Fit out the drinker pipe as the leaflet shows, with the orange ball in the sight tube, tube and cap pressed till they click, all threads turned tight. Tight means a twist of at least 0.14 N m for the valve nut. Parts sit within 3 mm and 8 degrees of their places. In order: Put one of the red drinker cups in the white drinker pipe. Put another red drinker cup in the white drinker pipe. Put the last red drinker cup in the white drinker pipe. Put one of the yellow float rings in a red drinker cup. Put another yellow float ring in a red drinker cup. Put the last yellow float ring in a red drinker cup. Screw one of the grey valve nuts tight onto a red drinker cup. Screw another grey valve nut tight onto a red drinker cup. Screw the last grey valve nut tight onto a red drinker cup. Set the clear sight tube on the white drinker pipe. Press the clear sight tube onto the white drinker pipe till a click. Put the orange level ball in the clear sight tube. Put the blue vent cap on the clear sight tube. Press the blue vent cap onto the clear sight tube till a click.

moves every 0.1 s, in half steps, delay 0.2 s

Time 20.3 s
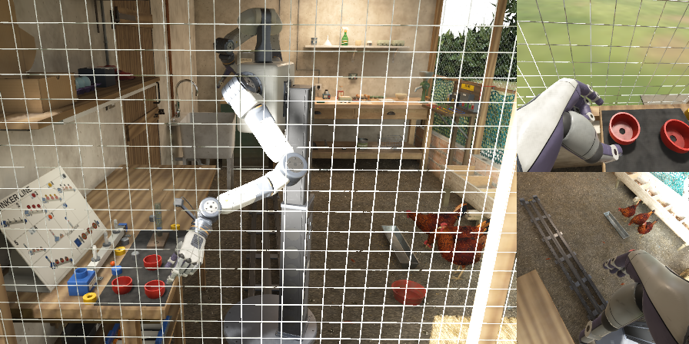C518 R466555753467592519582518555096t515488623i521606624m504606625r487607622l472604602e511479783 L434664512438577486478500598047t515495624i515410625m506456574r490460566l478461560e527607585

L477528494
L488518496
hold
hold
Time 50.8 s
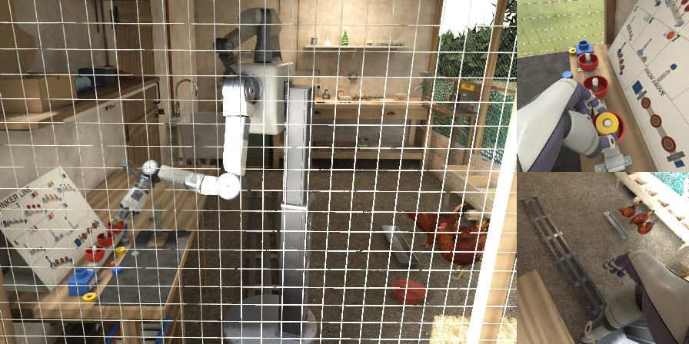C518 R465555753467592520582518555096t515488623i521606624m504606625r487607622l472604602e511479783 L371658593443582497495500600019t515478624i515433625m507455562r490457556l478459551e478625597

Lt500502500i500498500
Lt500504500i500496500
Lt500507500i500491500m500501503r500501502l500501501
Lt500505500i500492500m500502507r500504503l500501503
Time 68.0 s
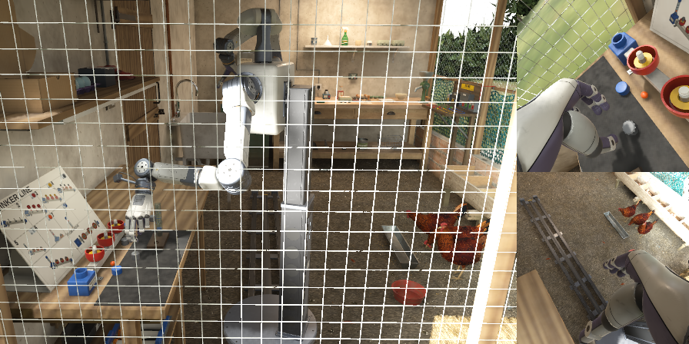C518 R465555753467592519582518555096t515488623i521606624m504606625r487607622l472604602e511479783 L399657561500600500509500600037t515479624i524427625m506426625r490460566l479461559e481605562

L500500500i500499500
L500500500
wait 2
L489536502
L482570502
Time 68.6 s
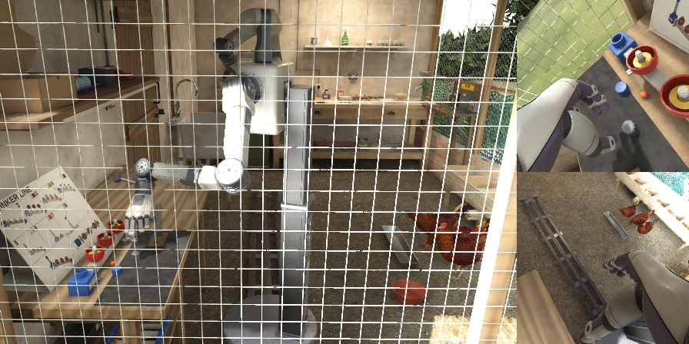C518 R465555753467592520582518555096t515488623i521606624m504606625r487607622l472604602e511479783 L398657561500600500509500600038t515480624i524427625m506427625r490460566l479461559e481605562

L487576501
L494558501
L500540503
L502524501500500500500e497502505
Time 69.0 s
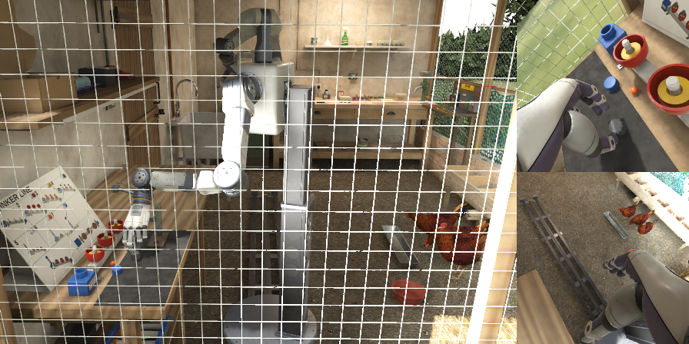C518 R465555753467592520582518555096t515488623i521606624m504606625r487607622l472604602e511479783 L396668561500600500509500600038t515480624i524427625m506427625r490460566l479461559e479608566

L501512498e496498499
hold
L500500500
hold
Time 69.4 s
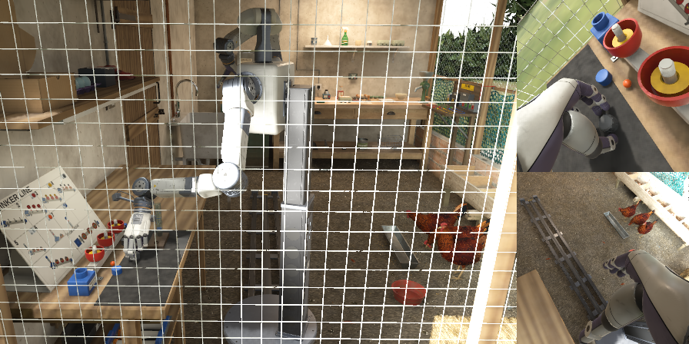C518 R465555753467592520582518555096t515488623i521606624m504606625r487607622l472604602e511479783 L396674562500600500509500600038t515480624i524427625m506427625r490460566l479461559e478610568

hold
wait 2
L502500501
hold
hold
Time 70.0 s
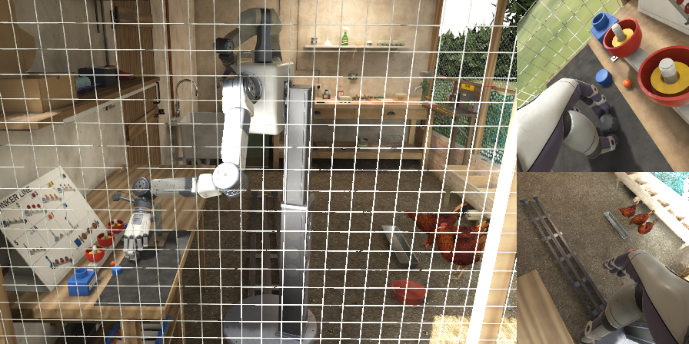C518 R465555753467592520582518555096t515488623i521606624m504606625r487607622l472604602e511479783 L396674562500600500509500600038t515480624i524427625m506427625r490460566l479461559e478610568

hold
Lt500495500i500505500m500505500
hold
Lt500495500i500505500m500505500
Lt500496500i500505500m500505500
Lt500496500i500505500m500505500
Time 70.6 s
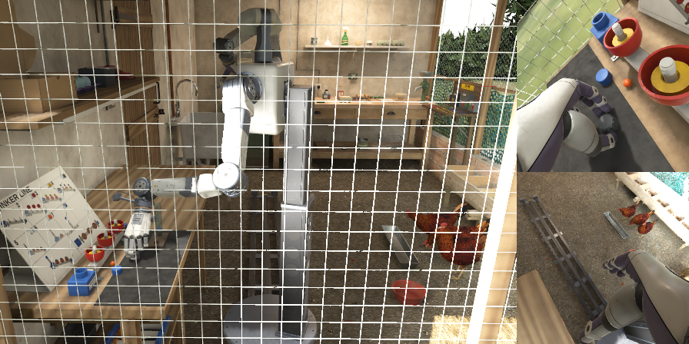C518 R465555753467592520582518555096t515488623i521606624m504606625r487607622l472604602e511479783 L396674562500600500509500600029t515476624i524431625m506431625r490460566l479461559e478610568

Lt500496500i500505500m500505500
Lt500501500i500501500m500503500
Lt500494499i499502499m500502499r500500499
Lt501488497i499504499m500504498r500500497l500500498
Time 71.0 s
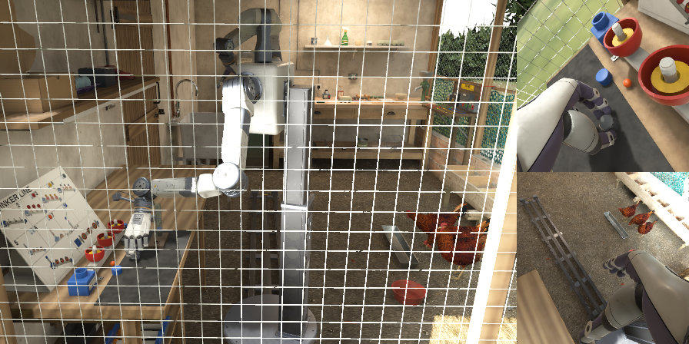C518 R465555753467592520582518555096t515488623i521606624m504606625r487607622l472604602e511479783 L396674562500600500509500600023t515474625i524436626m506436626r490460566l479461559e478610568

Lt501483495i499506498m500505497l501500497
L500490500t501485496i499507498m499506497r500500497
L500470500i499509497m499507497r500500497l501499497
L490450500i499509498r500500497
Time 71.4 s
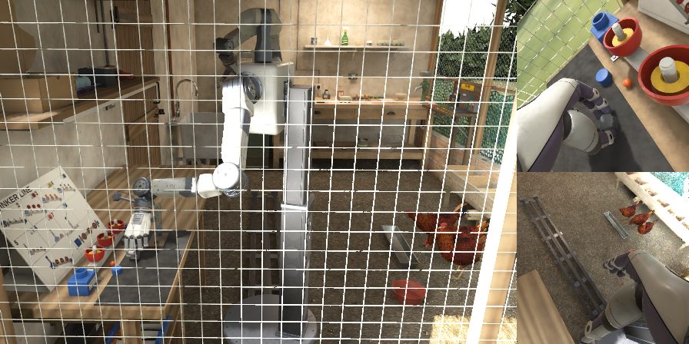C518 R465555753467592520582518555096t515488623i521606624m504606625r487607622l472604602e511479783 L396674562500600500509500600021t515471624i524435625m507436625r490460563l479461557e478610568

L472436505m500507498r500500497l500500498
L453430511r500500497l500500498
L440434516e438492500
L431440517r499499498l500499498e428490508
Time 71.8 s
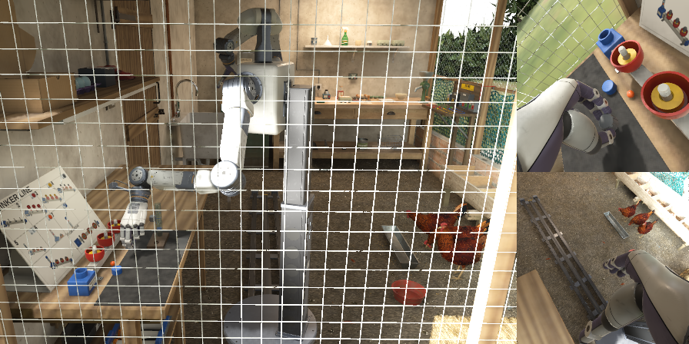C518 R466555753467592520582518555096t515488623i521606624m504606625r487607622l472604602e511479783 L392663563500600500509500600020t515472624i524436626m506437625r491460560l479460554e476608566

L427448519e425492515
L431462517
L441484514r500499499l500499499
L457498511
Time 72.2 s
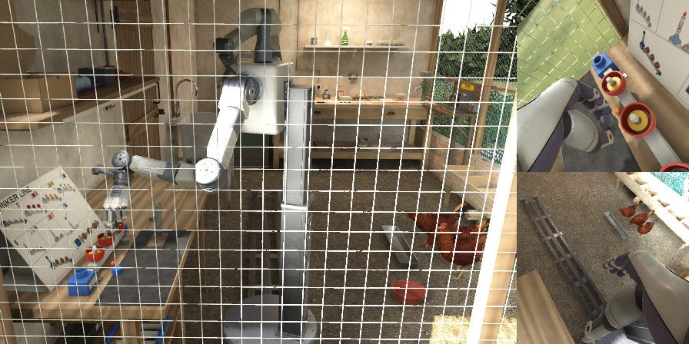C518 R465555753467592520582518555096t515488623i521606624m504606625r487607622l472604602e511479783 L377650566500600500509500600020t515472624i524436626m506437625r490459557l479459552e462606568

hold
L497502500r500499499
hold
hold
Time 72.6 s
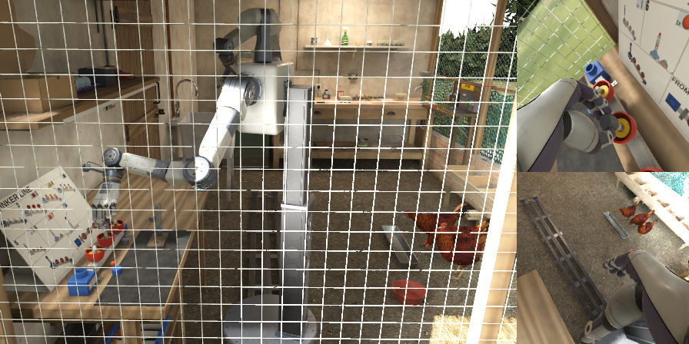C518 R465555753467592520582518555096t515488623i521606624m504606625r487607622l472604602e511479783 L370650568500600500509500600020t515472624i524436626m506437625r490458557l478458551e453606572

hold
hold
L499502502
hold
hold
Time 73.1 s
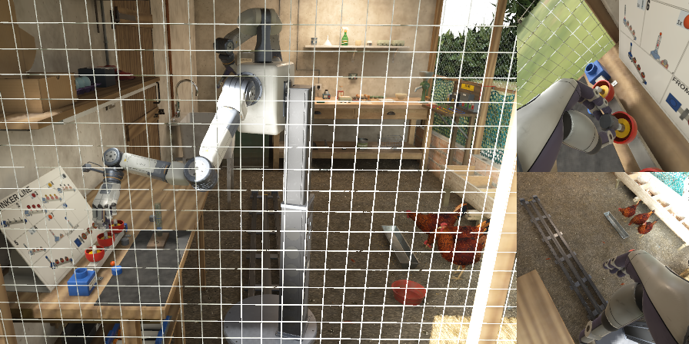C518 R465555753467592520582518555096t515488623i521606624m504606625r487607622l472604602e511479783 L370650568500600500509500600020t515472624i524436626m506437625r490458556l478458551e453606572

hold
L500508500500498500500
L500514500
L500516500
L500514500
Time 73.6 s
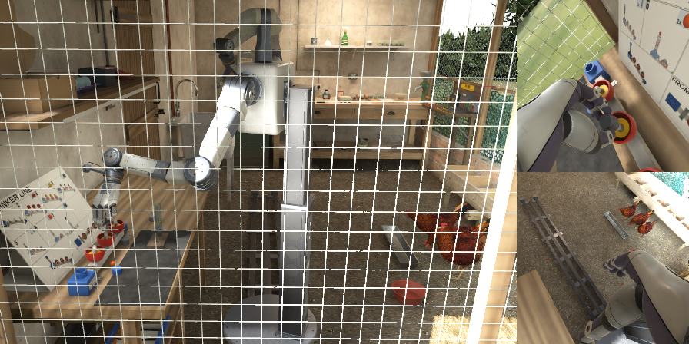C518 R465555753467592520582518555096t515488623i521606624m504606625r487607622l472604602e511479783 L370650568500600500509500600020t515472624i524436626m506437625r490458556l478458551e453606572

L500512500
L500510500
L500508500
L500506500
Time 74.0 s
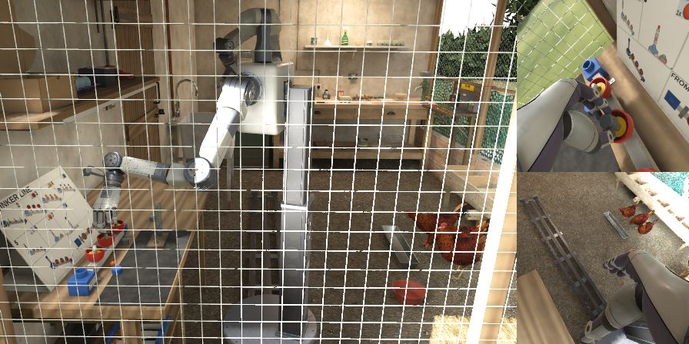C518 R465555753467592519582518555096t515488623i521606624m504606625r487607622l472604602e511479783 L370654568500600500509500600020t515472624i524436626m506437625r490458556l478458551e453607573

hold
hold
L498504499
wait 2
Le504516518
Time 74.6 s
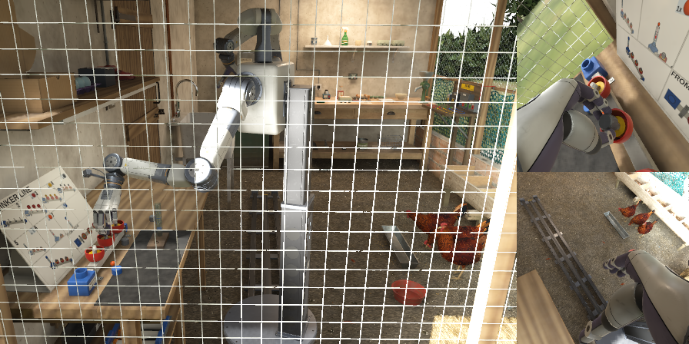C518 R466555753467592519582518555096t515488623i521606624m504606625r487607622l472604602e511479783 L370655568500600500508500600020t515472624i524436626m506437625r490458556l478458551e454608573

Le509532543
Le509540556
Le506540561
Le504536564
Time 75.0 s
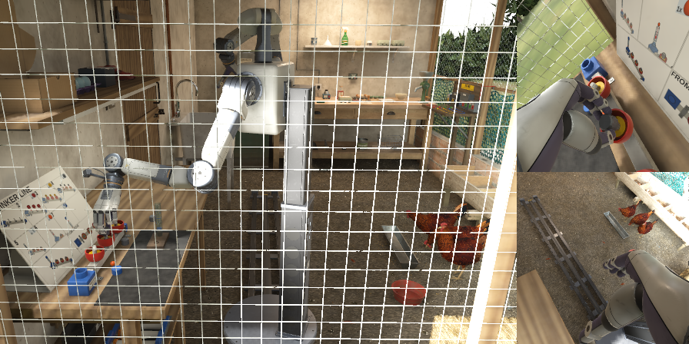C518 R466555753467592520582518555096t515488623i521606624m504606625r487607622l472604602e511479783 L370655568500600500509500600020t515472624i524436626m506437625r490458556l478458551e454611577

Le502530563
hold
hold
hold
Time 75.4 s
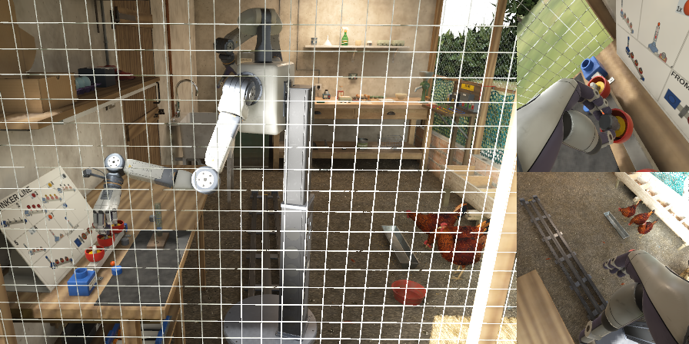C518 R466555753467592519582518555096t515488623i521606624m504606625r487607622l472604602e511479783 L370655568500600500508500600020t515472624i524436626m506437625r490458556l478458551e455618590

L500502500500512500500t502484496i498509497r500499500
L498500499500528500500t502483495
L498500499500560500500t502482495i499510497
L498500499500590500500
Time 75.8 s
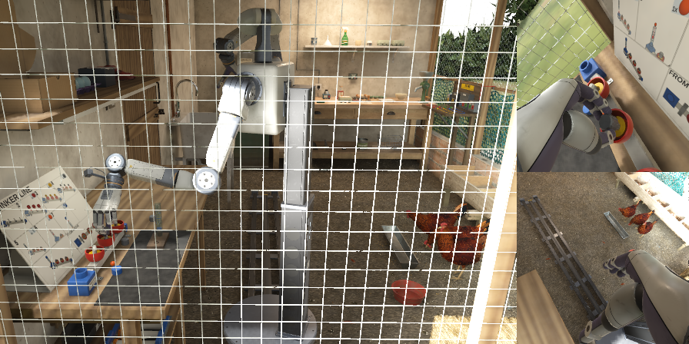C518 R465555753467592519582518555096t515488623i521606624m504606625r487607622l472604602e511479783 L370655568500600500515500599020t515472624i523436626m506437625r490457556l478458551e456619591

L500500500500604500500
L500502500502608501500
L500502500502608501500
L500500500502606501500
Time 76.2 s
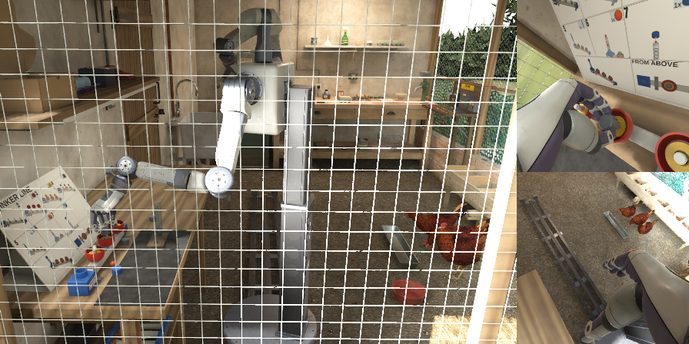C518 R466555753467592519582518555096t515488623i521606624m504606625r487607622l472604602e511479783 L370655568501600500572500569020t515472624i524436626m506437625r490457556l478458551e469616577

L499502502502598501500
L500502503502592501500
L502502501503586500500
L500500500501580498500
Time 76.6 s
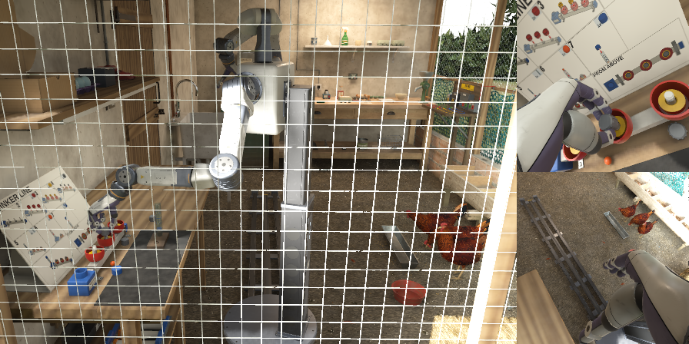C518 R465555753467592519582518555096t515488623i521606624m504606625r487607622l472604602e511479783 L370655568500600500600500500020t515472624i524436626m506437625r490457556l478458551e476600558

L500500500500578500500
L500500500500584500500
L500500500502590501500t501485496
L502500501502598501500t500488497i498509497m500506498
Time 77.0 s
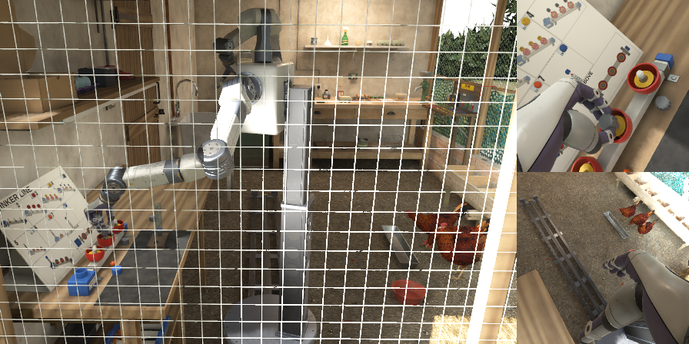C518 R465555753467592519582518555096t515488623i521606624m504606625r487607622l472604602e511479783 L370655568500600499582499443019t516471624i524436626m506437625r490457556l478458551e468587550

L502502501500602500500t500486496e403498536
L500500500500606500500t500489497i498508497m500505498
L501500498500608500500t501487496
L501502498500608500500t501488497
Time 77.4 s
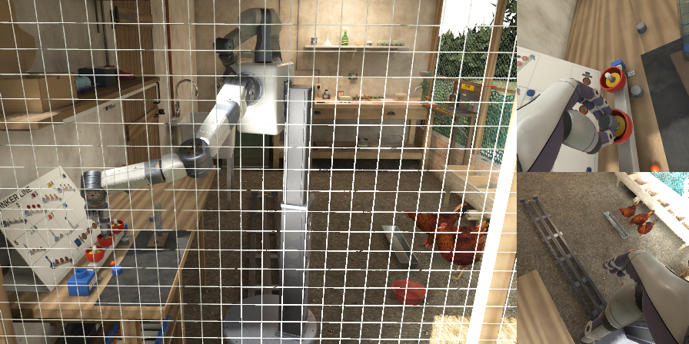C518 R465555753467592520582518555096t515488623i521606624m504606625r487607622l472604602e511479783 L370655568500600500524500403020t515471624i524436625m506437625r490457556l478458551e452588556

L501500498498610499500t501486496i498509497m500506498
L500498500498608499500t500488497i499509498
L501498498498608499500t500486496
L501498498500584500500t500488497
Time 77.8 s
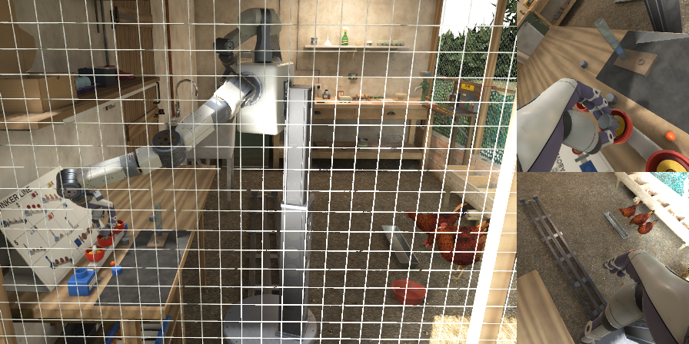C518 R465555753467592520582518555096t515488623i521606624m504606625r487607622l472604602e511479783 L370655568499600500447500415020t516471624i523436625m506437625r490457556l478458551e429584570

L501498498500542500500t501487497i498509497
Lt501486496
Lt501484495i498510496m501507497
Lt501483495m501508497
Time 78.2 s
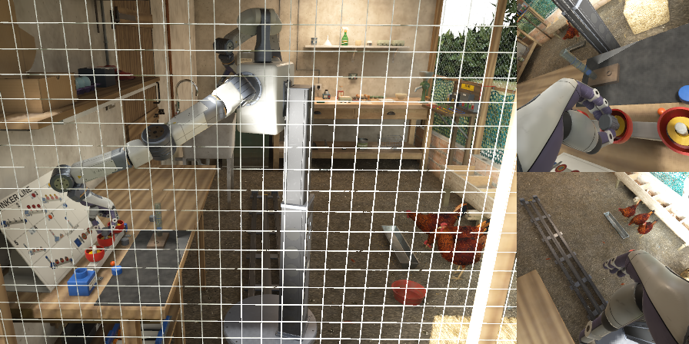C518 R465556753467592519582518555096t515488623i521606624m504606625r487607622l472604602e511479783 L370655568500600500413500450020t515472624i524436625m506437625r490457556l478458551e419581580

L500500500500498500500t501492498i499505499m500504499
L501500498500496500500t500501500i500500501m499500500
L501502498500492500500t500502500i500498500m499498500
L501502498500490500500t500504500i500496500m500496500
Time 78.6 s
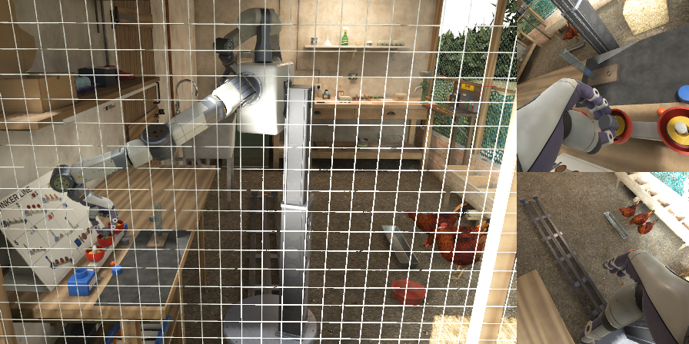C518 R465555753467592519582518555096t515488623i521606624m504606625r487607622l472604602e511479783 L370655568500600500413500450021t515472624i524435625m506436626r490457556l478458551e419581580

L500502500500468500500t501506500i500493500m500492500r500501502l500501501
L500502500500428500500r500500504l500501504
L500502500500402500500t500502500m501496500r500501504l500501503
L501500498500392500500l501501505e592526419
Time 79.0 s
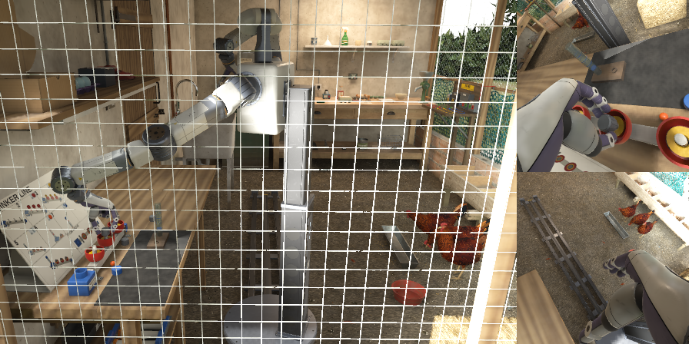C518 R465555753467592519582518555096t515488623i521606624m504606625r487607622l472604602e511479783 L370655568500600500425500434032t515477624i524430626m506430626r490458557l478459552e419581579

L501498498500390503500r500503504
L500496500502392501500r500502504l501501504
L500496500502394501500l500500502
L499498502500396503500r500500502
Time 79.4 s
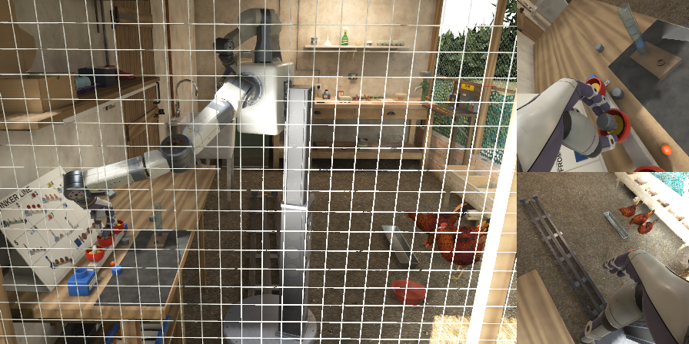C518 R465555753467592519582518555096t515488623i521606624m504606625r487607622l472604602e511480783 L370655568501600499494499400036t515478624i524428626m507428626r490460563l479460557e437586564

L499498502500400503500r500500502l500500501
L499498502502408501500
L500498500502416501500
L500500503500422503500e548484480
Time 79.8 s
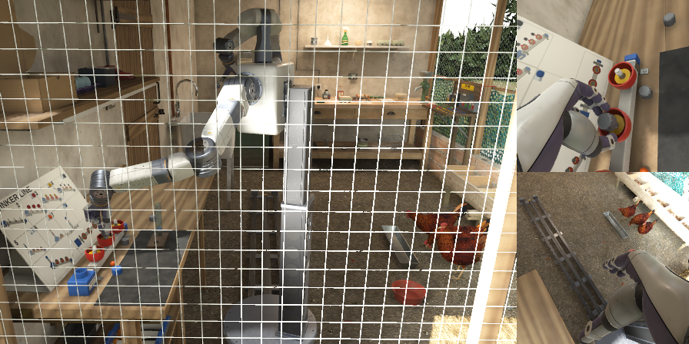C518 R465555753467592519582518555096t515488623i521606624m504606625r487607622l472604602e511479783 L370655568501600499564499423035t515478624i524428626m507428626r490460566l479461559e459586552

L499500504500426503500e545520503
L499500504502424501500e544552521
L500502500500420500500e537570538
L498500499500414500500
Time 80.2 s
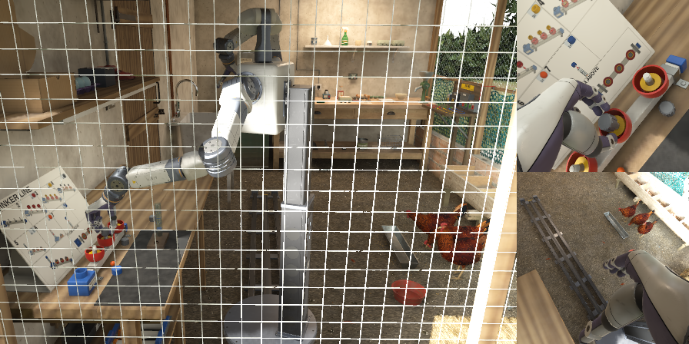C518 R465555753467592520582518555096t515488623i521606624m504606625r487607622l472604602e511479783 L370655568500600500595500470035t515478624i524428626m507428626r490460566l479461560e470585548

L498498499500408500500
L498500499498398499500
L499502502498390499500
L498502503498390499500
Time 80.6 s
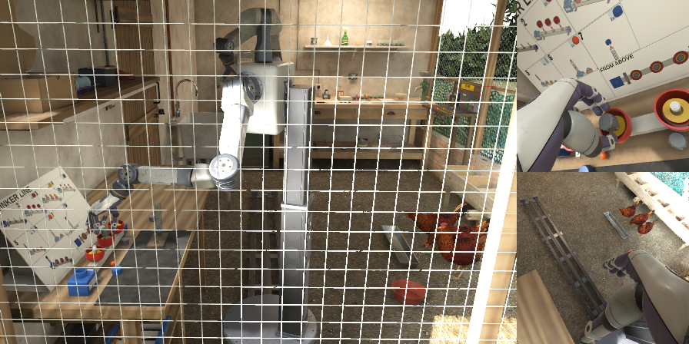C518 R465555753467592520582518555096t515488623i521606624m504606625r487607622l472604602e511479783 L370655568500600501594500534035t515478624i524428626m507428626r490460566l479461560e476601559

L498502503500390497500
L499500502500390497500e413532591
L500500503500390497500
L500502503500390497500
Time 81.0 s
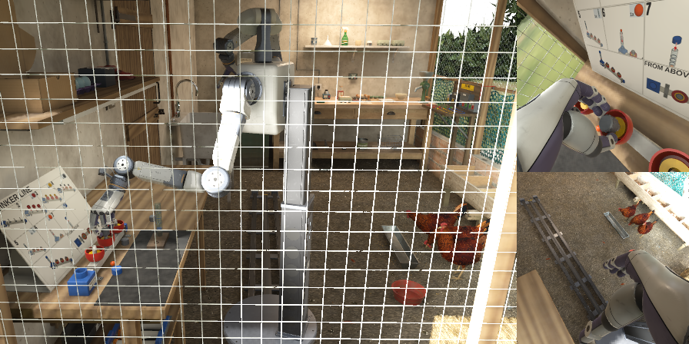C518 R465555753467592520582518555096t515488623i521606624m504606625r487607622l472604602e511479783 L370655568499600501539499592035t515478624i524428626m507428626r490460566l479461560e465616580

L499502504500392497500
L499500504501394496500
L497498500501394498500e396454566
L498498499501392498500e391436577
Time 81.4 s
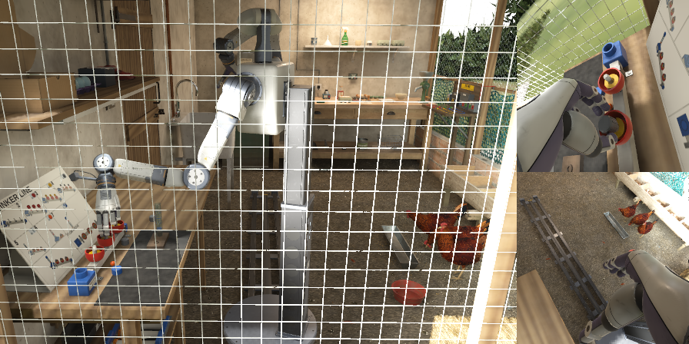C518 R465555753467592520582518555096t515488623i521606624m504606625r487607622l472604602e511479783 L370655568499600500460499592035t515478624i524428626m507428626r490460566l479461560e446617597

L501500506501402498500e398428564
L500502510501444496500
L499500504500482497500
hold
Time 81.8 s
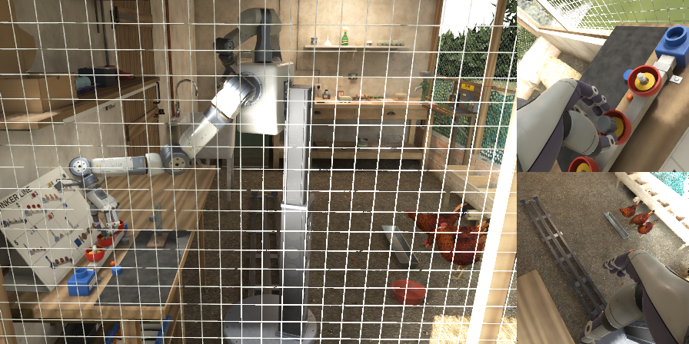C518 R465555753467592520582518555096t515488623i521606624m504606625r487607622l472604602e511479783 L370655568499600501409499542035t515478624i524428626m507428626r490460566l479461560e424605612

hold
L500500500
Lt500499500i500503500m500502500
Lt500495500i500507500m500506500
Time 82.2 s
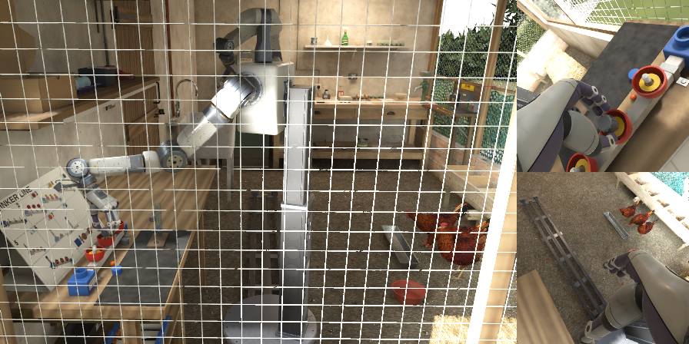C518 R466555753467592520582518555096t515488623i521606624m504606625r487607622l472604602e511479783 L370655568500600500408500539035t515478624i524428626m507428626r490460566l479461560e421602612

hold
Lt500495500i500507499m500506499
Lt500496500i500507500m500506500
Lt500501500i500504500m500506500
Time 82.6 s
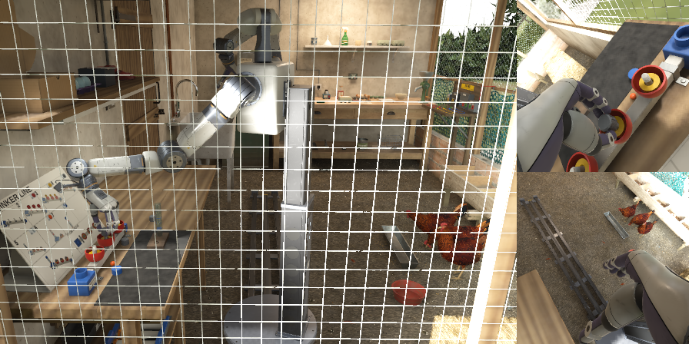C518 R465555753467592519582518555096t515488623i521606624m504606625r487607622l472604602e511479783 L370655568500600500408500539025t515474624i524434626m507433626r490460566l479461560e422602612

Lt500496499i500502499m500501499
Lt501489497i499504498m499503498r500499498l500500498
Lt501482495i499507497m499506497r500500497l501500497
L499500502500512500500t501482495i498508497m499507497r500500497e505506513
L500498500500532500500i498509497m500508496r500500497l501499497e514518529
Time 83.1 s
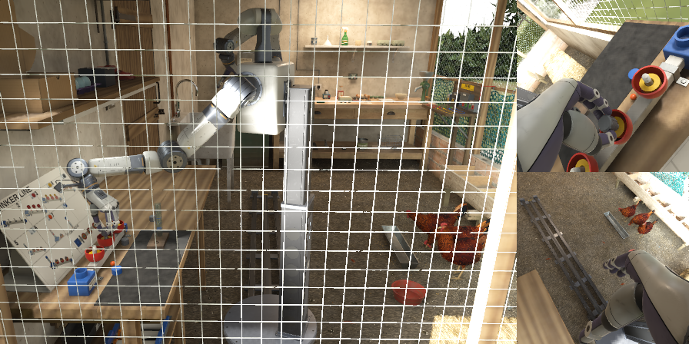C518 R465555753467592520582518555096t515488623i521606624m504606625r487607622l472604602e511479783 L370655568500600500408500539022t515474624i524437626m506436625r490460566l479461559e422603612

L502498501500558500500r500500497
L502500501500586500500m500508497r500500497l500500498
L500500500500602500500r500500497l500500498
L502498501500606500500
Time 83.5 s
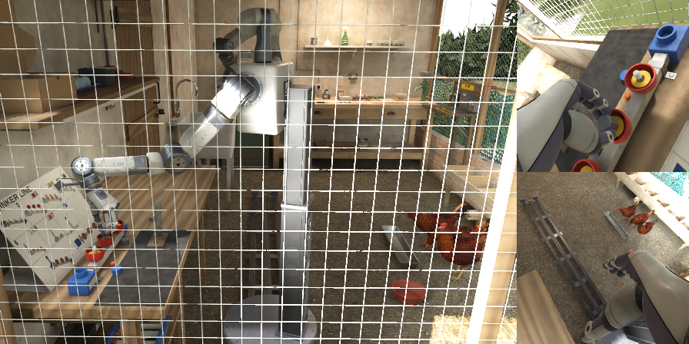C518 R465555753467592520582518555096t515488623i521606624m504606625r487607622l472604602e511479783 L370655568500600501420500560020t516472624i523437625m506436625r490460561l479460555e426607617

L503498500499606502500r500499497l500499498
L501500498499606502500e602544453
L501500498500606500500
L501498498500608500500t499483495r499499499l500499499e592516423
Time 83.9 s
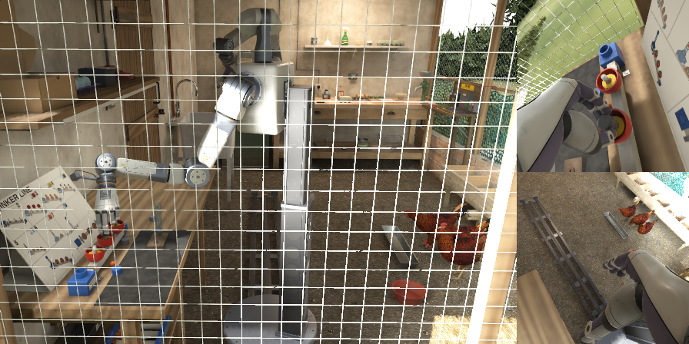C518 R465555753467592520582518555096t515488623i521606624m504606625r487607622l472604602e511479783 L370655568500600500484500599020t516472624i523437625m506437625r491460558l479460553e446620615

L501498498502606501500
L501498498502606501500
L501498498502606501500t498483495r500498499l500500499
L501498498502608501500
